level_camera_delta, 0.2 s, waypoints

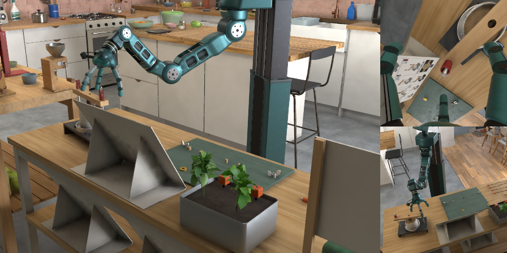R -358 465 1712, -17 96 -20, 62 27 74, 148, tips 0 -85 152, 73 42 153, -73 42 153. Base. Camera 713, 0 34 94, 100 0 0

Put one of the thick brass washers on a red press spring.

R505490500500500500497t500509501i495497500m504497500 B500500500
